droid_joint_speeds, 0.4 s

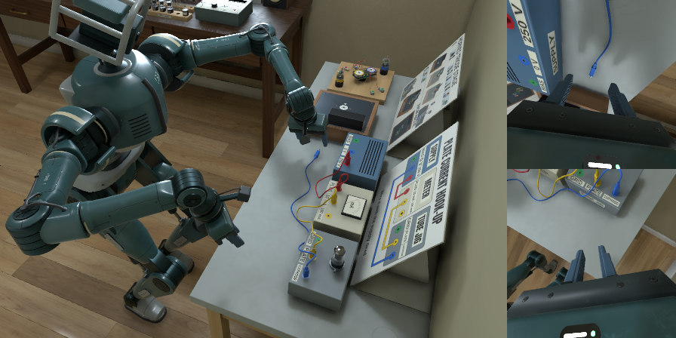R joints 111 62 -99 101 -78 72 -4, 512 -266 170, 31 27 -91, 67 -74 1, 26. L joints 101 32 -104 85 -99 92 -35, 553 228 84, 16 33 -93, -98 -1 -17, 66. Torso joints 291. Base. Camera 797 -803 964, -29 66 -69, 92 39 -2

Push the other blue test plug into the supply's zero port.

[0.00, 0.00, 0.01, 0.00, 0.01, 0.02, -0.01, 0.77, -0.14, -0.03, -0.15, 0.05, -0.27, -0.15, -0.01, 0.40, 0.000, 0.000, 0.000, 0.000]
